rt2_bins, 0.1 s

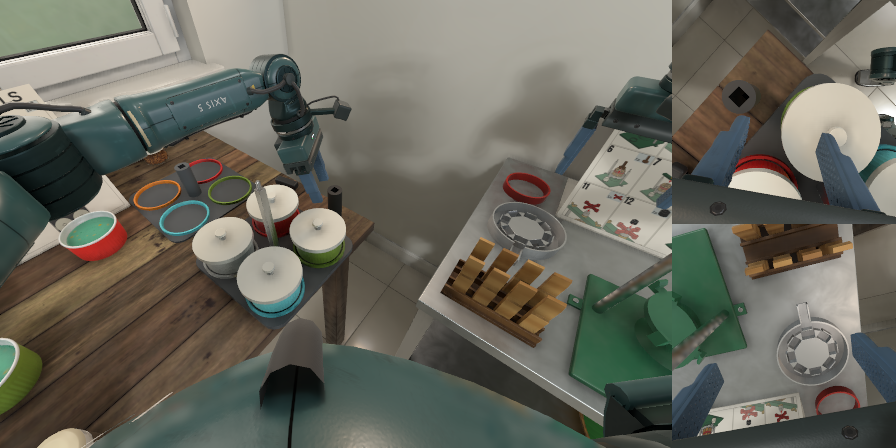R 369 -430 248, 0 0 -100, 70 71 0, 110. L 539 -23 135, -7 -27 -96, -97 25 0, 58. Base. Camera 108 -9 492, 67 -7 -74, -11 -99 0

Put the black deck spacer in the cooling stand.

0 128 128 128 128 128 128 0 136 127 127 109 132 139 120 128 128 128
